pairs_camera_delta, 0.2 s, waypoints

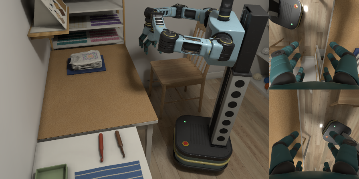R 92 -315 1589, -6 83 56, 95 -12 28, 79, tips 19 -48 131, 19 48 131, -19 48 131, -19 -48 131. L 121 -257 1493, -6 80 60, -97 11 -23, 79, tips 19 48 131, 19 -48 131, -19 -47 131, -19 47 131. Base. Camera 1640, 0 -80 -60

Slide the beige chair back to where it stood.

R: position x=+23 y=+27 z=+58 rotation rx=-11.3 ry=+2.5 rz=+3.7 grip=-1 thumb thumb_x=+0 thumb_y=+1 thumb_z=+0 index index_x=+0 index_y=+0 index_z=+0 middle middle_x=+0 middle_y=+0 middle_z=+0 ring ring_x=+0 ring_y=+0 ring_z=+1 | L: position x=+9 y=+8 z=-10 rotation rx=+0.1 ry=+0.2 rz=-0.3 grip=+1 thumb thumb_x=+0 thumb_y=-1 thumb_z=+0 index index_x=+0 index_y=+0 index_z=+0 middle middle_x=+0 middle_y=+0 middle_z=+0 ring ring_x=+0 ring_y=-1 ring_z=+0 | base forward=+0 left=+0 turn_left=+0.0
